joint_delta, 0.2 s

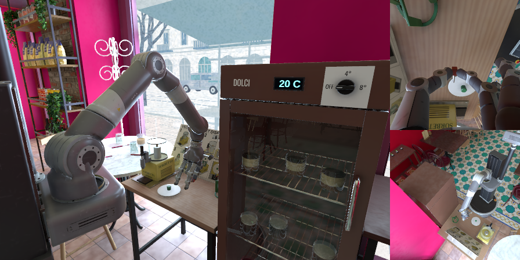R joints -20 47 -6 94 -1 51 157, 602 170 102, -9 5 -100, -96 -27 7, 7, tips 0 -17 175, 30 95 176, 0 13 177, -30 100 175. Torso joints 730. Base. Camera -32 -650 639, 60 76 -26, 78 -62 -1

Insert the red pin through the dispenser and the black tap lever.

R467491474519539482486493t500509497i500500500m500487495r500500500 T499
